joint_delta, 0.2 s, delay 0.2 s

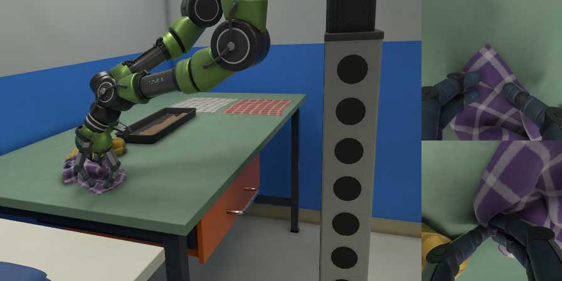R joints -34 33 29 -42 -66 -38, 598 42 822, 33 19 -92, -18 98 13, 0, tips 0 -6 147, 12 6 148, -12 6 148. L joints -8 -2 80 -21 -42 -147, 495 192 818, 0 0 -100, 97 24 0, 25, tips 0 21 146, 12 -21 147, -12 -21 147. Torso joints 787. Base. Camera -69 1060 1204, 27 -92 -28, -96 -27 -5

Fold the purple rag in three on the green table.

R500501497499501501500t500518490i500485493m500485493 L499502493499503503485t500492500i500508500m500508500 B500500500
